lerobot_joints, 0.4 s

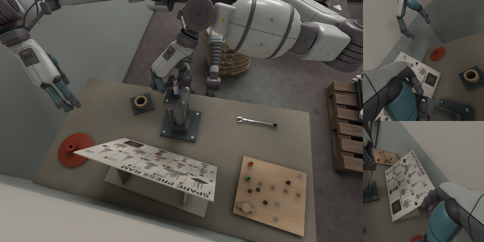R joints 135 69 -73 103 100 -78 -1, 718 -353 304, 0 0 -100, 80 60 0, 87, tips 21 4 153, 34 111 155, 10 111 155. L joints 134 36 -76 125 74 -78 40, 617 -46 237, 14 9 -99, -66 75 -3, 9, tips 24 -38 133, 26 -79 135, 9 -55 91. Torso joints 288. Base. Camera 999 88 789, -42 -13 -90, -16 98 -6
{"right_j1.pos": 135.4, "right_j2.pos": 69.2, "right_j3.pos": -72.9, "right_j4.pos": 102.7, "right_j5.pos": 100.2, "right_j6.pos": -77.5, "right_j7.pos": -1.0, "right_grip.pos": 73, "right_thumb_x.pos": 21.5, "right_thumb_y.pos": 4.2, "right_thumb_z.pos": 153.3, "right_index_x.pos": 33.9, "right_index_y.pos": 111.4, "right_index_z.pos": 154.6, "right_middle_x.pos": 9.6, "right_middle_y.pos": 111.5, "right_middle_z.pos": 154.6, "left_j1.pos": 134.1, "left_j2.pos": 36.4, "left_j3.pos": -76.4, "left_j4.pos": 125.0, "left_j5.pos": 74.3, "left_j6.pos": -77.6, "left_j7.pos": 40.0, "left_grip.pos": 7, "left_thumb_x.pos": 23.9, "left_thumb_y.pos": -37.9, "left_thumb_z.pos": 133.3, "left_index_x.pos": 26.0, "left_index_y.pos": -79.2, "left_index_z.pos": 135.5, "left_middle_x.pos": 8.6, "left_middle_y.pos": -54.7, "left_middle_z.pos": 91.5, "t1.pos": 287.6, "forward.pos": 0.0, "left.pos": 0.0, "turn_left.pos": 0.0}

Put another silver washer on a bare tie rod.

{"right_j1.pos": 135.4, "right_j2.pos": 69.2, "right_j3.pos": -72.9, "right_j4.pos": 102.7, "right_j5.pos": 100.2, "right_j6.pos": -77.5, "right_j7.pos": -1.0, "right_grip.pos": 73, "right_thumb_x.pos": 21.5, "right_thumb_y.pos": 4.5, "right_thumb_z.pos": 153.3, "right_index_x.pos": 33.9, "right_index_y.pos": 111.8, "right_index_z.pos": 154.5, "right_middle_x.pos": 9.5, "right_middle_y.pos": 112.0, "right_middle_z.pos": 154.6, "left_j1.pos": 135.0, "left_j2.pos": 36.1, "left_j3.pos": -75.5, "left_j4.pos": 124.3, "left_j5.pos": 75.7, "left_j6.pos": -78.2, "left_j7.pos": 39.5, "left_grip.pos": 7, "left_thumb_x.pos": 24.0, "left_thumb_y.pos": -37.7, "left_thumb_z.pos": 133.4, "left_index_x.pos": 26.1, "left_index_y.pos": -78.3, "left_index_z.pos": 135.4, "left_middle_x.pos": 8.6, "left_middle_y.pos": -54.8, "left_middle_z.pos": 91.8, "t1.pos": 287.6, "forward.pos": 0.0, "left.pos": 0.0, "turn_left.pos": 0.0}
